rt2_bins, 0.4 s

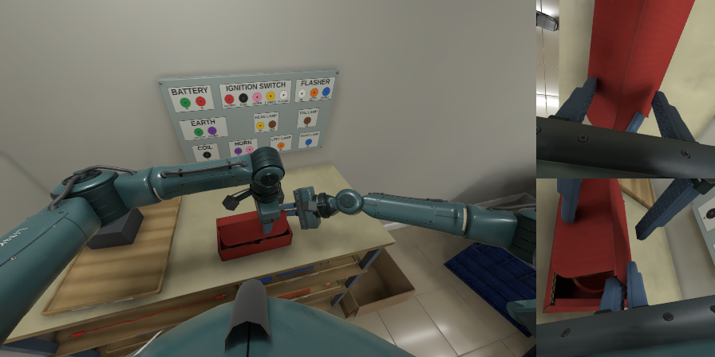R 468 -62 103, 30 83 -46, 66 17 73, 6. L 431 -16 126, 16 4 -99, 97 18 16, 71. Base. Camera 113 -6 554, 75 -6 -66, -7 -100 0

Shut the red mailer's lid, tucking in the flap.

0 128 128 128 128 128 128 255 134 129 124 128 128 128 92 128 128 128
